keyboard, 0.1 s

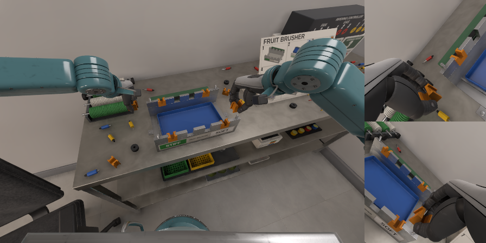R 180 326 322, 0 100 1, -32 -1 95, 16, tips 14 31 124, 20 62 125, 4 62 125. L -190 378 375, 0 100 -1, 8 -1 -100, 16, tips 16 -33 124, 21 -64 125, 4 -64 125. Base. Head 0 52. Camera 1359, 0 78 62, 100 0 0

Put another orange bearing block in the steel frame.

R> x15 L> d23 r6 w13 q2 x14
